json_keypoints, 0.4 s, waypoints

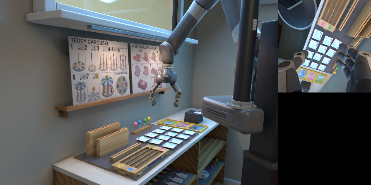R 472 192 251, 4 4 -100, 46 89 5, 96, tips 0 -66 176, 30 54 178, 0 54 178, -30 54 178. Base. Camera -671 697 478, 94 -30 -14, -30 -95 3
{"arm": {"points": [467.6, 187.2, 370.4, 445.1, 140.6, 247.6, 498.7, 243.5, 253.6], "thumb": [0.0, -65.7, 175.8], "index": [30.3, 53.7, 178.0], "middle": [0.0, 53.7, 178.0], "ring": [-30.3, 53.7, 178.0]}, "base": [0.0, 0.0, 0.000]}

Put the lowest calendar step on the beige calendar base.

{"arm": {"points": [432.1, 275.2, 355.3, 406.8, 244.8, 231.6, 470.8, 319.9, 239.7], "thumb": [0.0, -51.8, 176.0], "index": [30.3, 45.7, 178.0], "middle": [0.0, 45.7, 178.0], "ring": [-30.3, 45.7, 178.0]}}
